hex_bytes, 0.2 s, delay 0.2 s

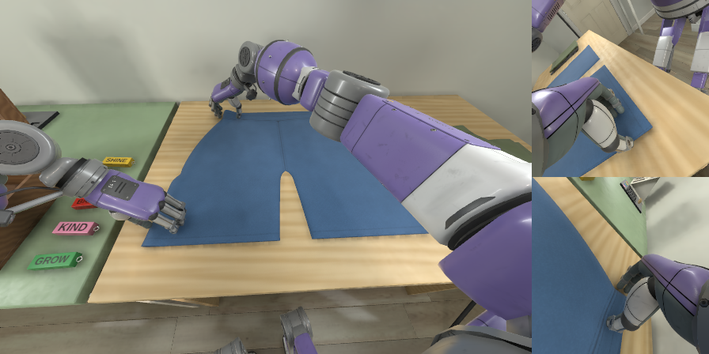R -133 359 563, -1 96 28, -100 -4 9, 52, tips 15 13 124, 21 80 126, 4 80 125, -12 81 122. L -223 358 150, 1 100 1, -100 0 10, 45, tips 15 -17 124, 21 -77 125, 4 -77 125, -12 -77 122. Base. Head -22 52. Camera 377, 0 79 62, 100 0 0

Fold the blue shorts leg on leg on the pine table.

80B8098068008008007638008008008008008008008008008008008007FD7FC81A800800800881800800800800800800800800800800800800800800800800800
